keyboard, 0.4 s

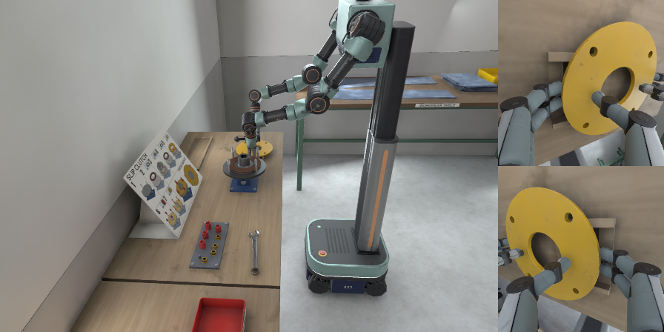R -1 815 1691, -4 90 -43, 9 43 90, 36, tips 0 -23 146, 12 31 148, -12 31 148. L -15 816 1540, 4 91 42, 8 -42 90, 37, tips 0 23 145, 12 -31 147, -12 -31 147. Base. Camera 1699, -2 50 87, 100 4 0

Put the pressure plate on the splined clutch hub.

R> a1 r4 s4 x17 index 0 -7 -2 middle 0 -7 -2 L> r4 w4 x18 index 0 6 -2 middle 0 6 -1
